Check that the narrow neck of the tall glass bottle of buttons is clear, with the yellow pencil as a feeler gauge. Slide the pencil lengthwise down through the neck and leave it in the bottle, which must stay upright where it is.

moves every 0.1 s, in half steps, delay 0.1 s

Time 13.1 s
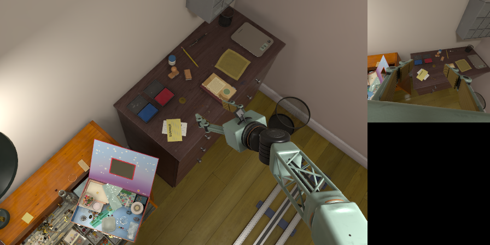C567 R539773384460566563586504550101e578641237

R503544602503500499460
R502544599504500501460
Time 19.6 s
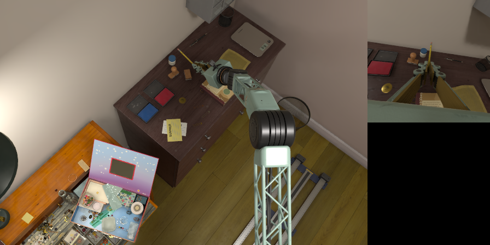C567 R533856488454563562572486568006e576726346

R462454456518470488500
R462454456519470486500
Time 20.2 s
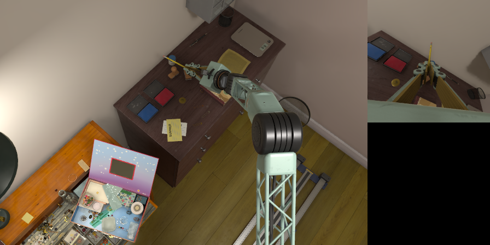C567 R521841473445558560543459580006e573711337

R453458451520470487500
R453458451520470487500
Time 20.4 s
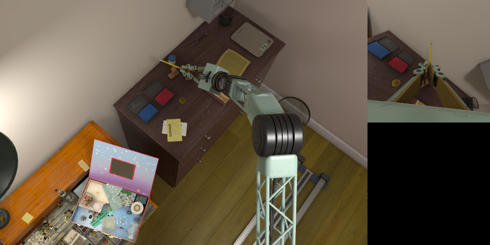C567 R516836468442557559532450580006e571706334

R452458452520470487500
R453462451520472487500
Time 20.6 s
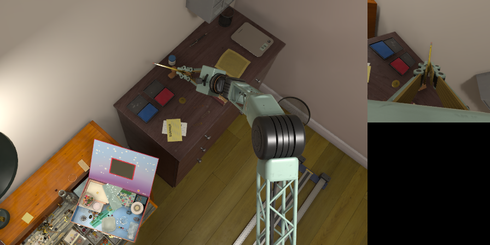C567 R511831463439555557521442578006e570702330

R458466458517474489500
R467474467513480492500
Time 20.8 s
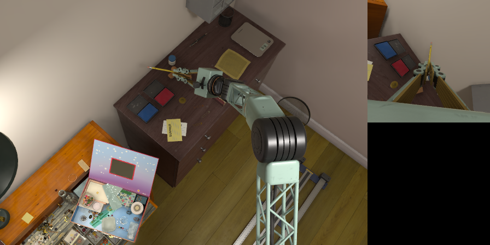C567 R507827457437554556510435575006e568698327

R483488482507488497500
hold
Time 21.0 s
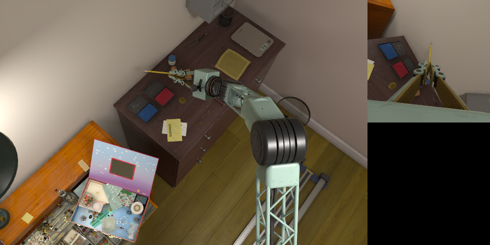C567 R503824453435553554502431572006e567696325

hold
R499500502500498500500
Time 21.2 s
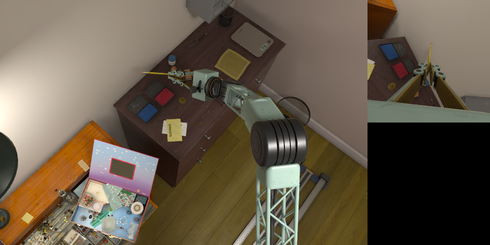C567 R502824453434553553501430571006e567695325

hold
hold
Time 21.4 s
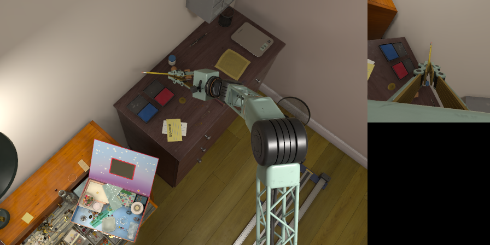C567 R502824453433553553501430571006e568696325

hold
hold
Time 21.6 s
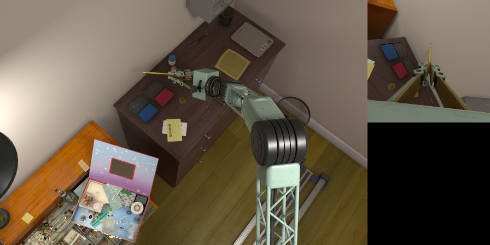C567 R502824453434553553501430571006e567696325

R487490484507492497500
R471478467513484492500
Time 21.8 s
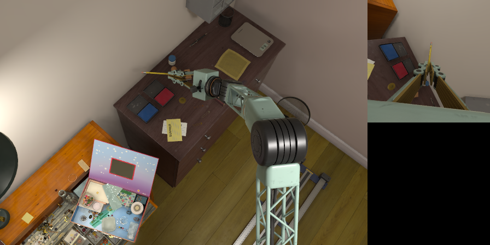C567 R502824453433553553500429571006e567696325

R459468457518480488500
R452466450520476487500
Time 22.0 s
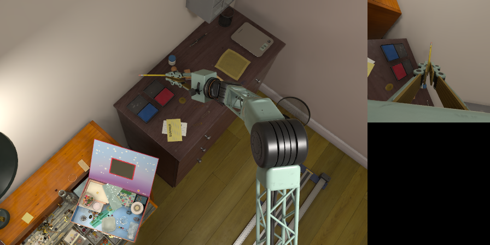C567 R498820448432552552493425566006e567694323

R448466447523474486500
R449468446523474486500
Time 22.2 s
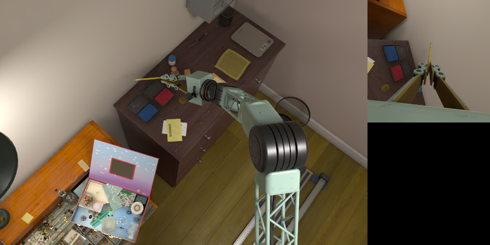C567 R493817443430551550483420558006e564690320

R449468446520472487500
R449470446520472487500
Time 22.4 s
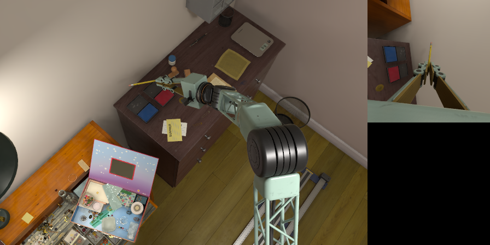C567 R487813436429551548474417548006e562686316

R449472446520472487500
R447474442520474487500
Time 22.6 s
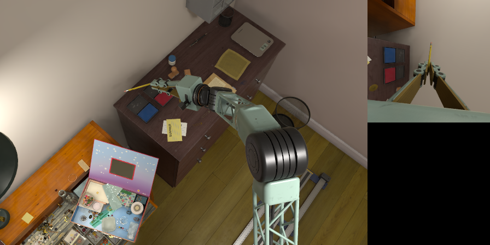C567 R482810431427551545465415538006e560683312

R447474442522474488500
R449472443523472486500
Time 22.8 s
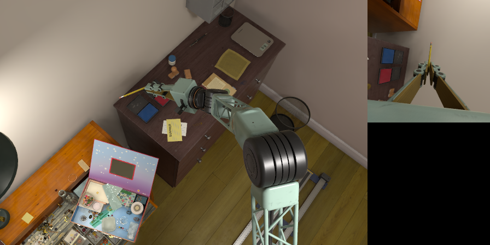C567 R476807424425551543457414527006e558680309

R448476445521472485500
R448478445520472487500
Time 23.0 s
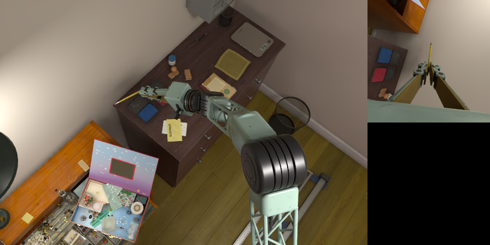C567 R470804418424551540450415514006e555677305

R447480442520474487500
R450480441522474488500
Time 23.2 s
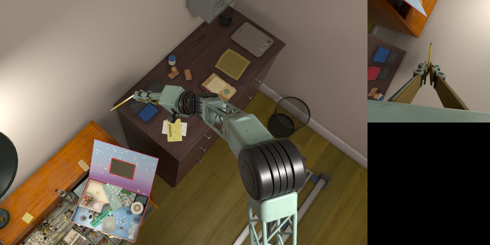C567 R465802412423552537445417502006e553675301

R448480440522474488500
R449484443520472487500
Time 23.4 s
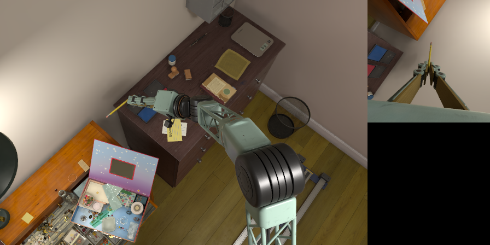C567 R459799405422553534441420489006e551672297

R447484442520472487500
R450486441520472487500
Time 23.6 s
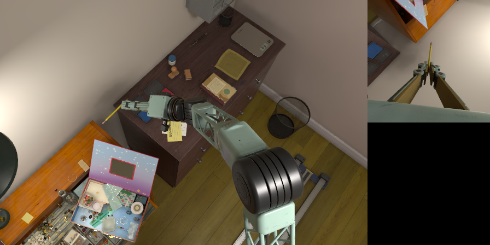C567 R453798399422554531439425477006e548670294

R450488441520472487500
R450488441520474487500
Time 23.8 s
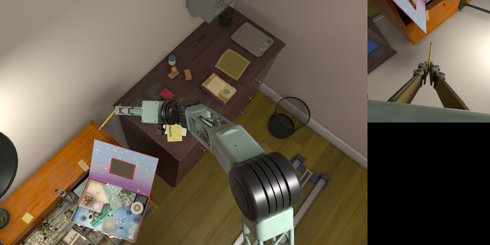C567 R448796392422556528438430464006e546668290

R450490441522474488500
R450492441522472488500
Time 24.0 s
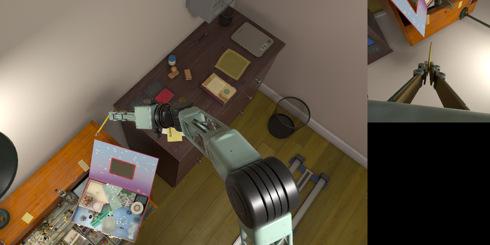C567 R442795386422557525439437453006e544667287

R451494444519472489500
R452494442519472489500
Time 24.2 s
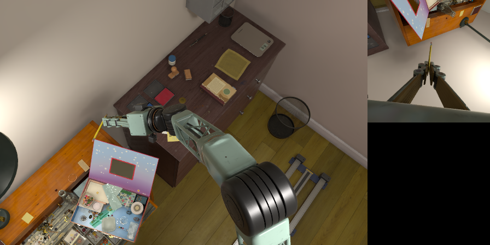C567 R437794379422559522441444441006e541665283

R452498442520472487500
R452500442520472487500
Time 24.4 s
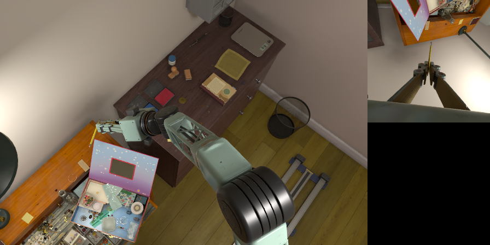C567 R431794373423561519445452431006e539664280

R452500442519472489500
R453502443519472489500
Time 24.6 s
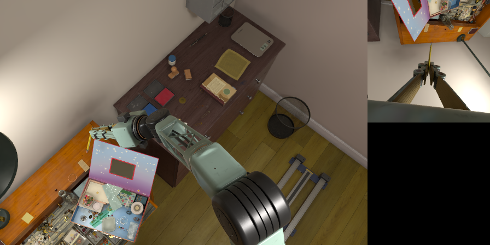C567 R426794366424564516451461422006e536663277

R455502444519472489500
R453504443519470489500
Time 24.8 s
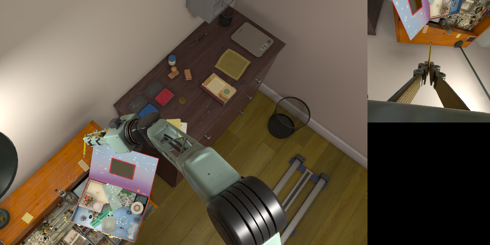C567 R421794360426566513458470414006e534663274

R455508444518470490500
R455512444520472491500
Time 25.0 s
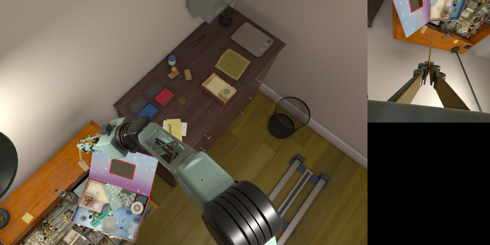C567 R416795354428568510467478408006e531662272

R449516438520470491500
R445518431518472490500
